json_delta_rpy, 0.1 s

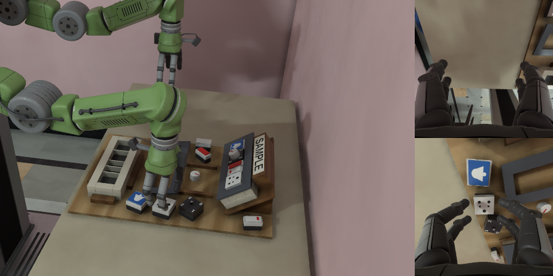R 527 -245 69, 0 0 -100, 24 97 0, 51, tips 18 -33 147, 18 34 146, -18 34 146, -18 -34 147. L 455 220 149, 0 0 -100, 0 -100 0, 126, tips 18 74 147, 18 -74 147, -18 -74 147, -18 74 147. Base. Camera 677 -1062 805, -6 82 -56, 99 11 6

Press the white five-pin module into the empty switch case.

{"right": {"grip": 0.40}}
